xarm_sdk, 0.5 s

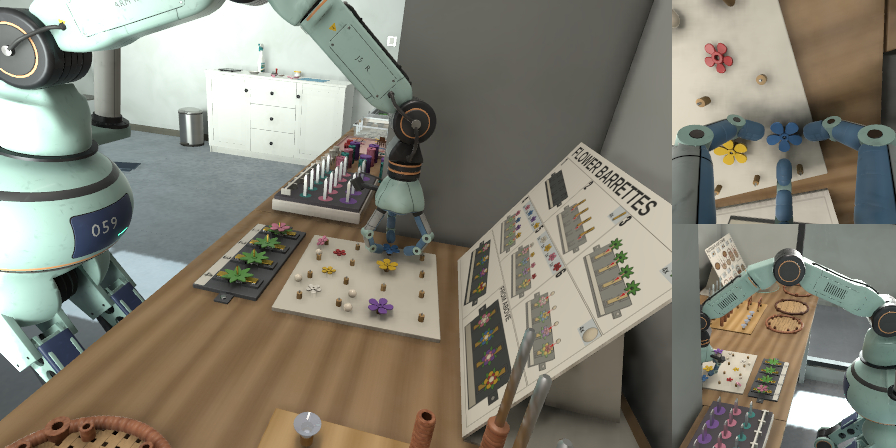R 586 132 22, 1 0 -100, 73 68 0, 47, tips 0 -32 133, 27 16 133, -27 16 133. Base. Camera 626 -591 383, -19 89 -41, 97 25 8
arm.set_servo_cartesian([586.4, 131.8, 21.7, 179.9, 0.4, 133.2])
arm.set_gripper_position(280)
arm.move_thumb(0.0, -31.6, 133.0)
arm.move_index(27.0, 15.9, 132.7)
arm.move_middle(-27.0, 15.8, 132.8)
base.move(0.0, 0.0, 0.0)

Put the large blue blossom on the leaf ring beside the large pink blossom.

arm.set_servo_cartesian([586.3, 131.9, 18.6, 179.8, 0.5, 133.2])
arm.set_gripper_position(221)
arm.move_thumb(0.0, -27.6, 133.0)
arm.move_index(23.0, 12.8, 132.7)
arm.move_middle(-22.0, 12.8, 132.8)
